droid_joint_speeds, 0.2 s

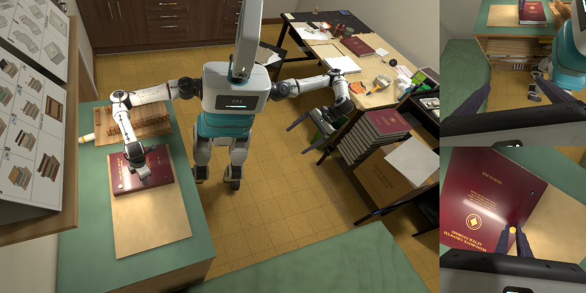R joints 63 79 -62 102 85 -92 79, 407 -447 65, 0 0 -100, 83 55 0, 17. L joints 55 106 -35 123 -41 80 -44, 307 292 259, 13 -58 -80, -93 -35 10, 128. Torso joints 376. Base. Camera 986 -248 1151, -58 14 -80, 8 99 12

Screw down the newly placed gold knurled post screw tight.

[-0.08, 0.01, 0.09, 0.01, 0.00, 0.00, 2.07, 1.00, 0.00, 0.00, 0.00, 0.00, 0.00, 0.00, 0.00, 0.00, 0.000, 0.000, 0.000, 0.00]
